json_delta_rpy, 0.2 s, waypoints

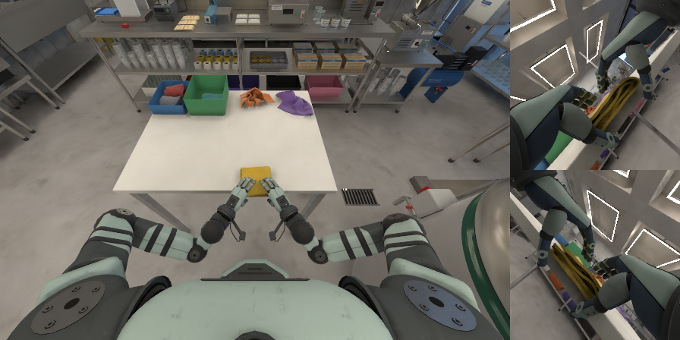R 423 -42 813, 65 37 -66, 58 32 75, 73, tips 12 -4 105, 18 82 105, 3 82 105, -10 83 102. L 422 22 815, 64 -38 -67, -58 33 -74, 74, tips 13 4 104, 17 -82 105, 4 -82 105, -11 -83 102. Base. Head 0 56. Camera 124 0 1408, 56 0 -83, 0 -100 0

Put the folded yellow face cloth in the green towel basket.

{"right": {"position": {"x": 10.1, "y": 5.4, "z": 2.0}, "rotation": {"roll": -0.3, "pitch": 0.2, "yaw": 0.4}, "grip": 0.90, "thumb": {"thumb_x": 0.1, "thumb_y": 0.0, "thumb_z": 0.0}, "middle": {"middle_x": 0.0, "middle_y": 0.2, "middle_z": 0.0}, "ring": {"ring_x": 0.0, "ring_y": -0.3, "ring_z": 0.0}}, "left": {"position": {"x": 9.5, "y": -5.0, "z": 0.7}, "rotation": {"roll": -0.2, "pitch": -0.1, "yaw": 0.6}, "index": {"index_x": 0.0, "index_y": 0.5, "index_z": 0.0}, "middle": {"middle_x": 0.0, "middle_y": -0.1, "middle_z": 0.0}, "ring": {"ring_x": 0.0, "ring_y": 0.4, "ring_z": 0.0}}, "base": {"forward": 0.1, "left": 0.0, "turn_left": 0.0}, "head": {"pan": 0.0, "tilt": 0.3}}
